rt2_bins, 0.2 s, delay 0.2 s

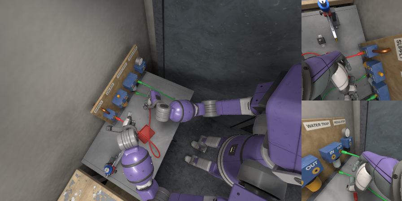R 543 -73 124, 58 16 -80, 24 -97 -2, 8, tips 17 29 104, 18 61 105, 6 43 73, -10 40 65. L 548 73 225, 40 -81 -42, -6 -48 87, 12, tips 18 -28 106, 17 -66 108, 7 -44 74, -10 -40 66. Base. Camera 301 160 971, 23 -26 -94, -88 -46 -9

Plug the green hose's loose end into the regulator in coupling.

0 147 117 108 128 128 128 226 128 124 130 127 133 130 128 128 129 128 128 129 128 128 128 128 128 128 223 128 128 128 128 128 128 128 128 128 128 128 128 128 128 128
